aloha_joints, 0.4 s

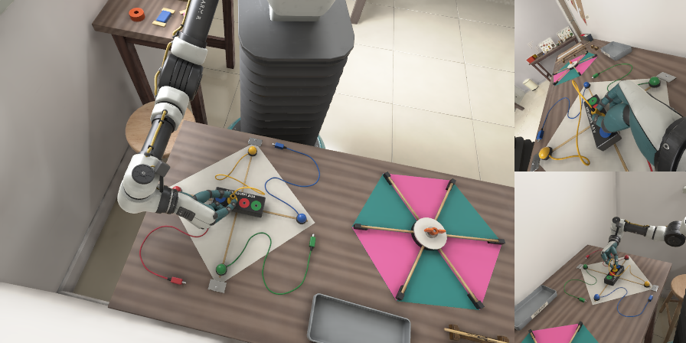R joints 35 22 65 86 -97 -12, 497 -191 59, -52 70 -49, 82 58 -3, 1, tips 16 36 124, 16 59 125, 7 45 63, -10 43 56, -22 42 51. Torso joints 290. Base. Camera 795 -160 785, -46 5 -89, 4 100 4
[0.615, 0.391, 1.141, 1.494, -1.691, -0.210, 0.01, 0.016, 0.036, 0.124, 0.016, 0.059, 0.125, 0.007, 0.045, 0.063, -0.010, 0.043, 0.056, -0.022, 0.042, 0.051, 0.290, 0.000, 0.000, 0.000]

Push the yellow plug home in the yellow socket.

[0.616, 0.389, 1.100, 1.486, -1.688, -0.248, 0.00, 0.016, 0.053, 0.118, 0.018, 0.042, 0.119, 0.007, 0.045, 0.063, -0.010, 0.043, 0.056, -0.022, 0.042, 0.051, 0.290, 0.000, 0.000, 0.000]
